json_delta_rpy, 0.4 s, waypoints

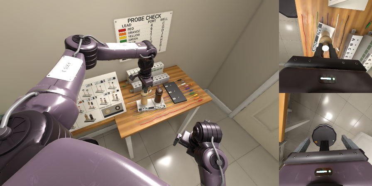R 371 -56 165, 0 0 -100, 0 -100 0, 110. L 576 302 179, 0 -1 -100, 54 84 0, 23. Base. Head 33 49. Camera 121 44 755, 54 36 -76, 55 -84 0

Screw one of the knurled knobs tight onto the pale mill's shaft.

{"right": {"rotation": {"roll": 0.0, "pitch": -0.1, "yaw": 0.0}}, "left": {"position": {"x": -0.3, "y": -0.3, "z": -0.2}, "rotation": {"roll": 0.5, "pitch": 0.0, "yaw": -33.6}, "grip": 0.13}, "base": {"forward": 0.0, "left": 0.1, "turn_left": 0.0}}
